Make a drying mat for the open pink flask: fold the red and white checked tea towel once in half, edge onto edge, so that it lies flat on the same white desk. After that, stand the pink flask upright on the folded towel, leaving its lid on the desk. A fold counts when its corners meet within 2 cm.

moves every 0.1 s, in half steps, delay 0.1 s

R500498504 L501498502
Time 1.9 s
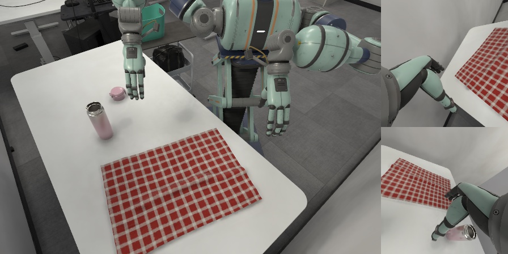C550 R456623403501600500507500400096t515488623i521606624m504606625r487607622e443555510 L559621365500600500493500600096t515512623i521394624m504394625r487393622e638587405

Re482510473
R497498504e471532474
Re464548478
Re463554476 L498500505
Re462554474
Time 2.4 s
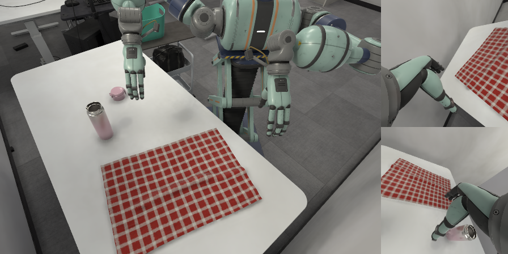C550 R456624403501600500507500400096t515488623i521606624m504606625r487607622e440561510 L559621365500600500493500600096t515512623i521394624m504394625r487393622e638587405

Re465552471
Re466556468
Re468558467
R497498504e470554468
Re472552467
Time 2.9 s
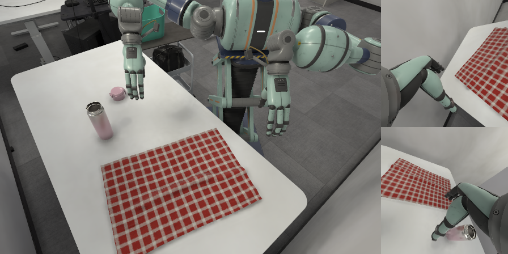C550 R456623403501600500507500400096t515488623i521606624m504606625r487607622e434575511 L559621365500600500493500600096t515512623i521394624m504394625r487393622e638587405

Re473554464
Re476552461
R497500504500500500500e478550462
Re481544463
Re483540462
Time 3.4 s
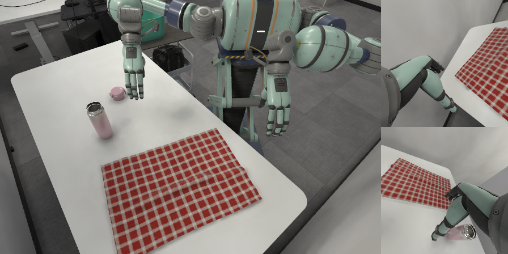C550 R456623403501600500507500400096t515488623i521606624m504606625r487607622e430587509 L559621365500600500493500600096t515512623i521394624m504394625r487393622e638587405

Re484540459
Re485538461
Re486534460
Re486534460
Re489532461 Le499510498
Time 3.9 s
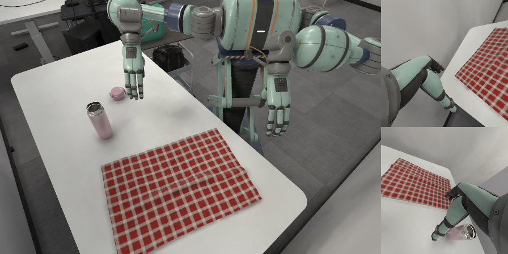C550 R456623403501600500507500400096t515488623i521606624m504606625r487607622e429597506 L559621365500600500493500600096t515512623i521394624m504394625r487393622e638587405

Re490530462
R499498503500502500500e492526462
Re492530457
Re492526462
R504502500500502500500t500503501i500497501m500496500r500496500 L499500498500502500500t500497501i500503501m500504500r500504500
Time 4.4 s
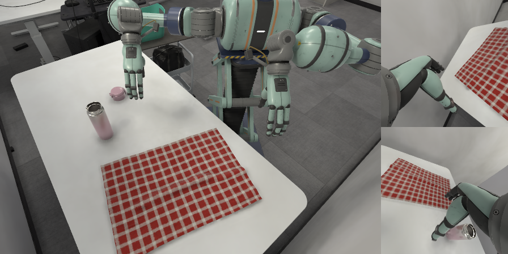C550 R456623403501600500506500400096t515488623i521606624m504606625r487607622e428607502 L559621365500600500493500600096t515512623i521394624m504394625r487393622e638587405

R512508496500506500500t500507501i500493501m500493500r500493500e492500471 L498506496499506498500t500493501i500507501m500507500r500507500
R522516486500512500500t500510501i500490501m500490500r500490500e490490462 L496516488499514498500t500490501i500510501m500510500r500510500
R533524477498520501500t500511500i500489500m500489500r500490500e489482447 L495526480497522499500t500489500i500511500m500511500r500511500
R545532468500528500500t500511500i500490500m500489500r500489500 L494536471497528499500t500489500i500510500m500511500r500511500
R555538463499534498500t500511500i500490500m500489500r500489500 L494542465498534496500t500489500i500510500m500511500r500511500
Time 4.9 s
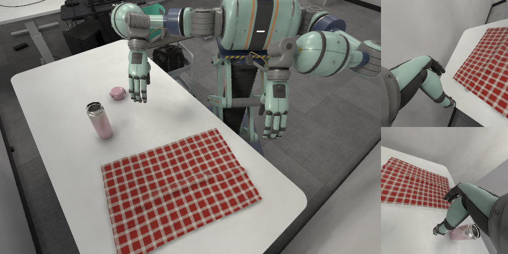C550 R461628399500600500495500400079t515500624i521593625m504594625r488595622e427608497 L558625362501600499505501600079t515500624i521407625m504406625r488405622e639590405

R560540459497536499500t500511500i500490500m500489500r500489500 L492544462498536496500t500489500i500510500m500511500r500511500
R560544459498538501500t500511500i500489500m500489500r500489500 L490546462496538497500t500489500i500511500m500511500r500511500e504532498
R561544460498538501500t500511500i500489500m500489500r500489500e505466368 L490548462497538499500t500489500i500511500m500511500r500511500
R562544462499538498500i500496500m500498500r500495500e515468362 L490546462497536499500i500504500m500502500r500505500
R565542469499538498500t500498500m500499500r500499500e526472361 L490544462496536497500t500502500m500501500r500501500
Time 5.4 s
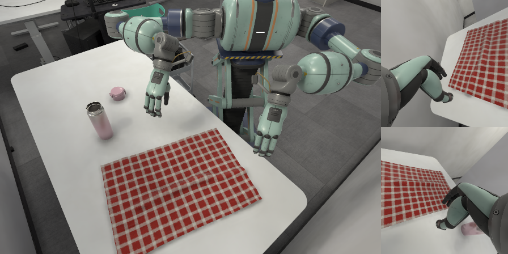C550 R477639388499600500463499407046t515516624i521577626m504578625r488578622e425601475 L556638351503600496537502593046t515484624i521423626m504423625r488422622e642597405

R567546482499538498500t500499500i500498500m500498500r500498500e534484364 L491550464496538497500t500501500i500502500m500502500r500501500
R570542496498538501500t500501500i500498500m500499500r500498500e544486366 L490548462496538497500t500499500i500502500m500501500r500502500
R574542509500538500500t501515498i500491499m500496499e558488366 L491544464496538497500t501484498i500509499m500504499
R577542519500538500500t500501500i500499500m500498500e566496370 L491544464496538497500t500499500i500501500m500502500e467544497
R577544524499538498500t500503500i500498500m500498500e576506376 L491544464496536497500t500497500i500502500e460542496
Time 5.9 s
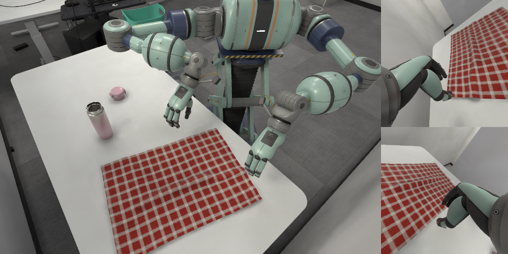C550 R495651386499600500434499425036t516523624i521572625m504576625r488576622e434596444 L553650340504600493566503575036t516477624i521428625m504424625r488424622e640604404

R578546526499538498500t499495501i500503501e591506382 L492550466498536496500t499506501i500497501
R580542525499538498500i500502500e604490387 L491542464496538497500i500498500
R574540523500534500500t500498500e607480401 L493542468496536497500
R566534520500530500500e601474420 L494534474496532497500t500501500
R551528517500524500500e583486442 L495530485499524498500
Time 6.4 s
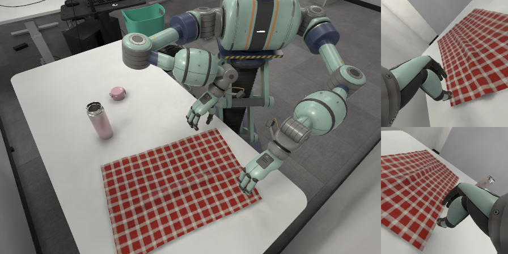C550 R514662392498600499414498449041t515519624i521575625m504575625r488576622e456594416 L551662330504599489587502550041t515481625i521425625m504425625r488425622e631612404

R535516511499518498500e558488464 L495516491499516498500
R519510511501510497500 L499508498497510499500
R507502505
L501498506
R501498502500500500500
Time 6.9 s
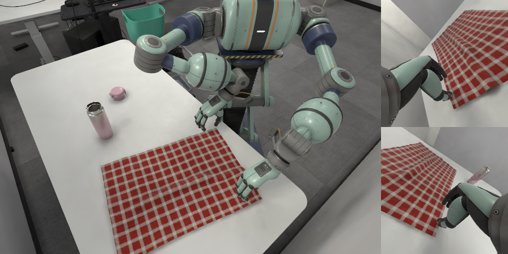C550 R521666393499600499409498459041t515519624i521575625m504575625r488576622e468591407 L550666327503599488592502540041t515481625i521425625m504425625r488425622e624615404

hold
hold
R499498503
R500498504 L502494508
R500498504
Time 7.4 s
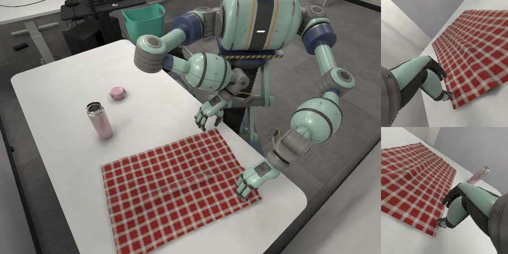C550 R521666393499600499409498459041t515519624i521575625m504575625r488576622e468591407 L550666327503599488592502540041t515481625i521425625m504425625r488425622e624615404

hold
L501496506
R499498503
R499500503 L501498506
R501510502 L504510507
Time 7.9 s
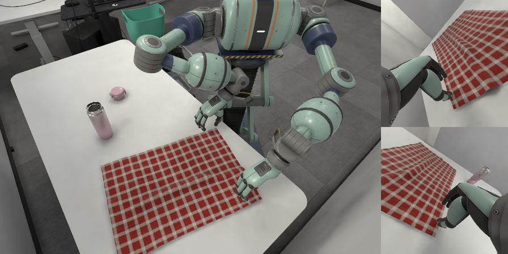C550 R521666394499600499409498459041t515519624i521575625m504575625r488576622e468591408 L550666327503599488592502540041t515481625i521425625m504425625r488425622e625615404

R505524502 L505522506
R507536501 L507536505
R507542501 L507540505
R507538501 L505538506
R505528502 L505526506
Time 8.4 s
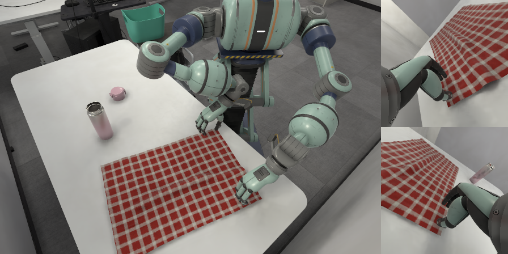C550 R522674393499600499409498459041t515519624i521575625m504575625r488576622e470596406 L551674327503599488592502540041t515481625i521425625m504425625r488425622e624619405

R502518504 L503516505
R501508502 L503508505
R501502502
hold
hold
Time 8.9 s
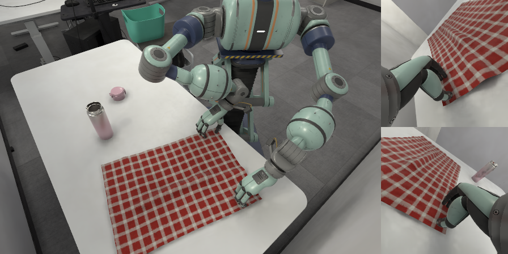C550 R522677393499600499409498459041t515519624i521575625m504575625r488576622e471599405 L552678327503599488592502540041t515481625i521425625m504425625r488425622e623621406

hold
R499502503 L504498507
R499506503 L504502507
R499508503501502502500 L501506506
R501506502 L501506506
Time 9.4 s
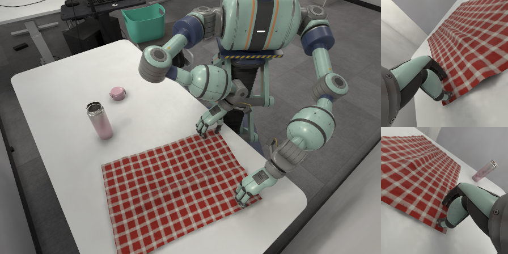C550 R522678393499600499409498459041t515519624i521575625m504575625r488576622e471599405 L552678327503599488592502540041t515481625i521425625m504425625r488425622e623622406

R501504502500500500500 L504508507502498499500
L504508507t500499500
hold
Lt501499500
hold
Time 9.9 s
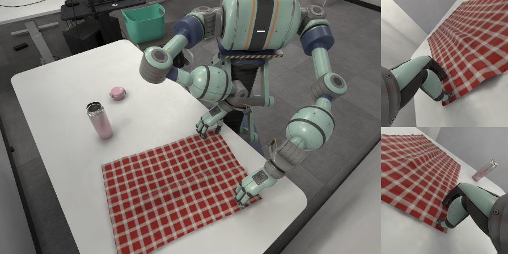C550 R522679393498600499409498459041t515519624i521575625m504575625r488576622e472600405 L552678326503599489591502541042t515482624i521425625m504425625r488425622e622622406

R500502500 Lt501498500
R500506500
R499508503
R499508503
hold
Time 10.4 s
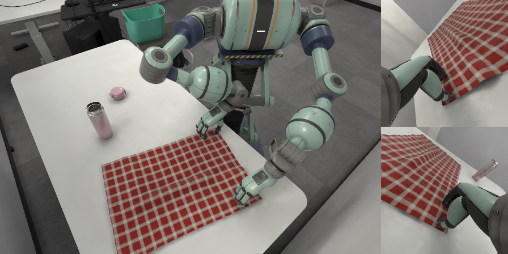C550 R522679393499600499409498459041t515519624i521575625m504575625r488576622e472600405 L552678327503599489591502541042t515482624i521425625m504425625r488425622e622622406

hold
Rt500501500i500498500m500498500r500498500 Lt501497500i500502500m500502500r500502500
R499510503502500499500t501505500i500497500r500495500 L502510508499502498500t501495500m500501500r500504500
Rt501514498i500492499m500496499r500494500 Lt501486498i500507499m500504499r500505500
Rt502522495i500488497m500494498 Lt502478495i500512498m500506499r500505500
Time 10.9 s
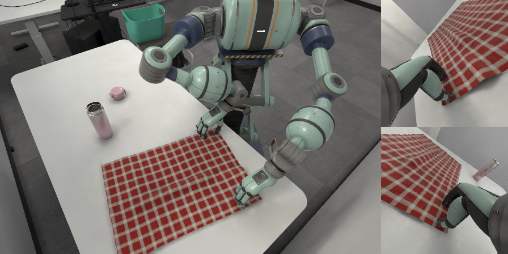C550 R522679393500600500409500459038t515520624i521574625m504573625r488572622e471600405 L552678327504599488591502540039t515480624i521425625m504427625r488427622e622622406

R498508501t502522494i500487497m500493498r500496500 Lt502477493i500514497m500507498r500504500
R501506502t501516495i500489497m500494499r500496500 L504508507t502484495i500513498m500507499r500504500
Ri500492499m500495500r500495500 L506506508500500500500t501491497i500509498m500506499r500505500
R502504504t500504499r500496500 Li500506499
R500506504t500504500i499495500m500496501r500496500 L505506509t500496500i500505500m500504500r500505500
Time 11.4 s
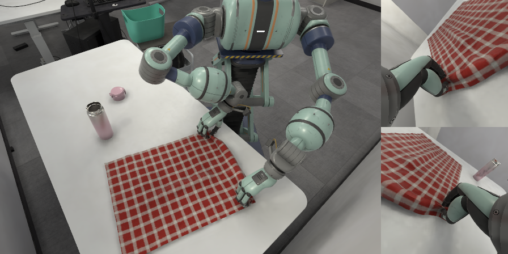C550 R522680393499600500409499459002t517545618i521559622m504564623r488565622e471601405 L551679326503599488592502540002t517455618i521441622m504437623r488434622e622622406

R500506504501500502500i499495499r500496500 L504506507m500504500r500504500
Rt501505499i500494499m500496500r500496500 L504508507t500495499i500505499r500504500
R502508504t501507498i500493498m500496500r500496500 L504510507500500500500t500494498i500507498m500504499r500504500
R502508504500500500500r500497500
Rt501508497i500492498m500497500r500497500 Lt500492497
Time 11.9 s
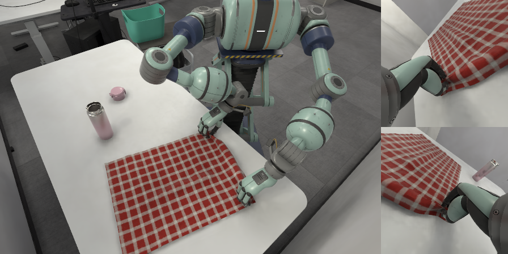C550 R522680393498600499409498459000t516545620i521558623m504558623r488560622e472601405 L551679326502599487591503540000t517455619i521442623m504442623r488441622e623622406

Rt501509497i500491498 L504508507i499508498m500502500r500502500
Ri499490498m500497500r500498500 Lm500502500
R501508502i499490497r500498500 L504510507500500500500t500491497i499509498m500502500
R501508502501500502500t501511496i499489497m500496499r500498500 Li500509497m500502499r500502500
Rr500498500 Lt501490496i500510497
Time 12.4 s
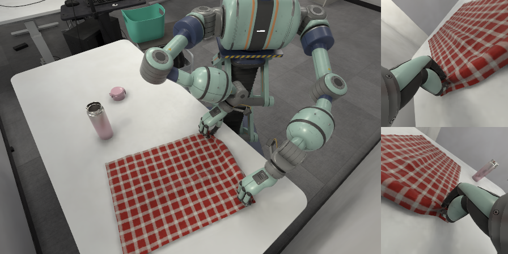C550 R522680393497600499409497459000t516545620i521558624m504557624r488556622e472601405 L551679327501599487592504540000t516455620i520442624m504444623r488443622e623623406

Rr500498500 L504508507499500498500t501489496m500503500
R499508503t502513495i500488496m500496499r500498500 Lr500501500
hold
R500506504 Lt501488495i500512496m500503499r500502500
Rm501496498r500498500
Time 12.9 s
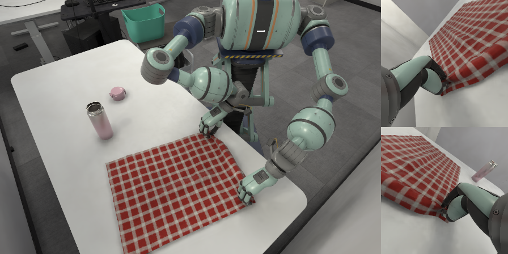C550 R522680393496600498409496459000t516545621i521557625m504556624r488554622e473601404 L552678327501599486592505540000t517455621i521441624m504445624r488445622e624623406

Rt502514494i499487495
Rm500495498 Li499512496
hold
Lt500487495
R499506503 Lr500501500
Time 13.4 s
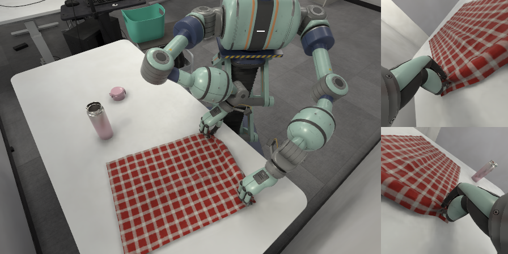C550 R522680393497600498409496459000t516545621i521557625m504555624r488553622e473601404 L552678326501599486591505540000t517455621i521442625m504446623r488446622e624623406

R495502503503496496500 L501506511502500499500m500502499
R489496505505494493500 L501500515i499513495m500503499
R479484506509488491500 L499488521504498498500r500501500
R471470508512484487500 L498476528506496499500t501487494i499514495e498486496
R463460512513478482500 L496462531506496499500
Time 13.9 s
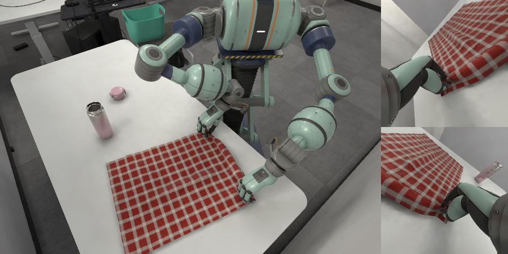C550 R519678394501600503412503454000t516545621i522557625m504554624r488552622e467599407 L551677328501599489591504541000t517454621i521441625m504447623r488447622e626623406

R458454515516476478500 L497454533504496500500t500493497i500510497m501501500
R455452514518474478500 L495452534507496501500t499498499i500507498m500500501
R455454514518474478500 L495454534507496501500r500501500
R456454511518474478500 L495454534507496501500
R456454511516474478500 L497454533507496501500t499497499
